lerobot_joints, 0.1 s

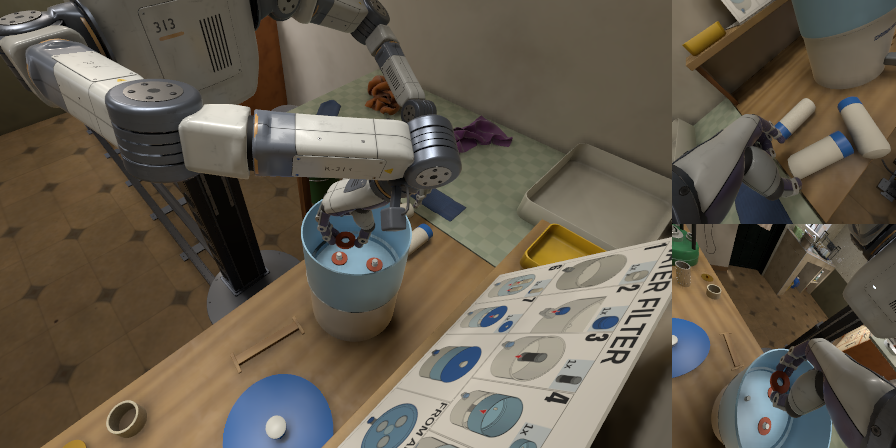R joints 91 -4 -102 49 115 -115 -153, 532 -5 310, 0 0 -100, -89 -46 0, 29, tips 15 25 124, 24 69 126, 7 68 126, -10 43 56, -22 42 51. L joints -10 67 -21 102 78 -31 -12, 417 360 83, -7 -18 -98, -92 39 0, 39, tips 15 -10 124, 15 -84 125, 6 -43 75, -10 -40 66, -21 -39 60. Torso joints 849. Base. Camera 803 -268 781, -49 44 -75, 68 73 -2
{"right_j1.pos": 90.8, "right_j2.pos": -3.9, "right_j3.pos": -102.1, "right_j4.pos": 48.9, "right_j5.pos": 114.8, "right_j6.pos": -115.0, "right_j7.pos": -153.0, "right_grip.pos": 30, "right_thumb_x.pos": 14.6, "right_thumb_y.pos": 24.5, "right_thumb_z.pos": 124.5, "right_index_x.pos": 24.1, "right_index_y.pos": 68.8, "right_index_z.pos": 125.6, "right_middle_x.pos": 6.7, "right_middle_y.pos": 68.5, "right_middle_z.pos": 125.5, "right_ring_x.pos": -10.1, "right_ring_y.pos": 43.1, "right_ring_z.pos": 55.7, "right_little_x.pos": -22.0, "right_little_y.pos": 42.2, "right_little_z.pos": 50.7, "left_j1.pos": -10.3, "left_j2.pos": 66.9, "left_j3.pos": -20.7, "left_j4.pos": 102.0, "left_j5.pos": 78.2, "left_j6.pos": -30.7, "left_j7.pos": -11.9, "left_grip.pos": 41, "left_thumb_x.pos": 15.1, "left_thumb_y.pos": -9.7, "left_thumb_z.pos": 124.3, "left_index_x.pos": 15.2, "left_index_y.pos": -83.9, "left_index_z.pos": 125.3, "left_middle_x.pos": 5.8, "left_middle_y.pos": -43.3, "left_middle_z.pos": 74.6, "left_ring_x.pos": -9.8, "left_ring_y.pos": -40.0, "left_ring_z.pos": 66.1, "left_little_x.pos": -21.2, "left_little_y.pos": -38.8, "left_little_z.pos": 59.8, "t1.pos": 849.2, "forward.pos": 0.0, "left.pos": 0.0, "turn_left.pos": 0.0}

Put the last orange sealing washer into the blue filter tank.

{"right_j1.pos": 90.6, "right_j2.pos": -6.5, "right_j3.pos": -102.5, "right_j4.pos": 45.3, "right_j5.pos": 113.2, "right_j6.pos": -115.7, "right_j7.pos": -156.5, "right_grip.pos": 15, "right_thumb_x.pos": 15.9, "right_thumb_y.pos": 36.6, "right_thumb_z.pos": 122.0, "right_index_x.pos": 22.7, "right_index_y.pos": 63.7, "right_index_z.pos": 124.4, "right_middle_x.pos": 6.4, "right_middle_y.pos": 62.4, "right_middle_z.pos": 123.9, "right_ring_x.pos": -10.2, "right_ring_y.pos": 43.4, "right_ring_z.pos": 55.6, "right_little_x.pos": -21.5, "right_little_y.pos": 41.7, "right_little_z.pos": 51.1, "left_j1.pos": -10.2, "left_j2.pos": 66.8, "left_j3.pos": -20.8, "left_j4.pos": 101.8, "left_j5.pos": 78.5, "left_j6.pos": -30.7, "left_j7.pos": -12.2, "left_grip.pos": 41, "left_thumb_x.pos": 15.1, "left_thumb_y.pos": -9.4, "left_thumb_z.pos": 124.3, "left_index_x.pos": 15.3, "left_index_y.pos": -84.1, "left_index_z.pos": 125.3, "left_middle_x.pos": 5.8, "left_middle_y.pos": -43.3, "left_middle_z.pos": 74.7, "left_ring_x.pos": -9.9, "left_ring_y.pos": -40.1, "left_ring_z.pos": 66.2, "left_little_x.pos": -20.6, "left_little_y.pos": -38.8, "left_little_z.pos": 59.9, "t1.pos": 849.2, "forward.pos": 0.0, "left.pos": 0.1, "turn_left.pos": 0.0}
